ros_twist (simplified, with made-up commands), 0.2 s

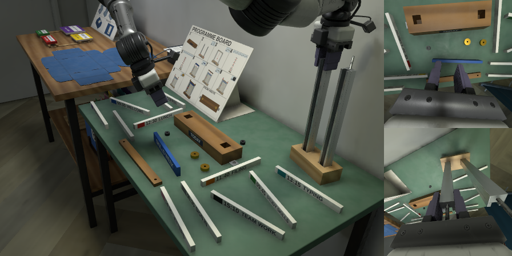R 676 -267 1041, 0 0 -100, -20 -98 0, 26. L 325 35 902, 39 -11 -92, -27 -96 0, 30. Camera -94 -813 1337, 46 73 -50, 85 -53 1

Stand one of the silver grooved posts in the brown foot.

right_twist: {linear: {x: 0.000, y: 0.000, z: 0.055}, angular: {x: 0.00, y: 0.00, z: 0.00}}
right_gripper: {position: 0.000}
left_twist: {linear: {x: 0.000, y: 0.000, z: 0.000}, angular: {x: 0.00, y: 0.00, z: 0.00}}
left_gripper: {position: 0.030}
